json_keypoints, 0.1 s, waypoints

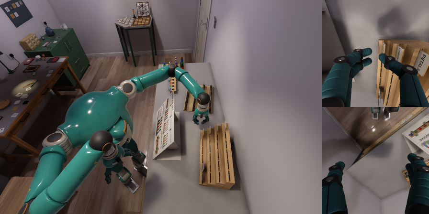R 352 -119 367, 0 0 -100, 0 100 0, 126, tips 0 -75 146, 12 74 147, -12 74 147. L 460 439 139, 2 1 -100, 90 43 2, 13, tips 0 16 145, 12 -15 147, -12 -15 146. Base. Camera 686 -172 1041, -45 48 -76, 79 61 -8
{"right": {"points": [351.6, -119.4, 486.6, 351.8, -192.2, 366.5, 352.1, -46.1, 366.8], "thumb": [0.0, -74.9, 145.6], "index": [11.5, 73.6, 146.7], "middle": [-11.5, 73.6, 146.7]}, "left": {"points": [458.3, 438.2, 258.7, 475.4, 446.6, 139.1, 445.5, 432.2, 138.4], "thumb": [0.0, 15.6, 145.4], "index": [11.5, -14.8, 146.8], "middle": [-11.5, -14.6, 146.2]}, "base": [0.0, 0.0, 0.000]}

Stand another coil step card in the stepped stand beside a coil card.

{"right": {"points": [350.6, -119.6, 487.5, 350.8, -192.5, 367.5, 351.0, -46.4, 367.6]}, "left": {"points": [445.9, 465.3, 258.4, 454.9, 469.0, 137.6, 425.1, 453.9, 139.5], "thumb": [0.0, 15.9, 145.5], "index": [11.5, -14.7, 146.9], "middle": [-11.5, -14.7, 146.2]}, "base": [-0.4, -0.3, 0.000]}
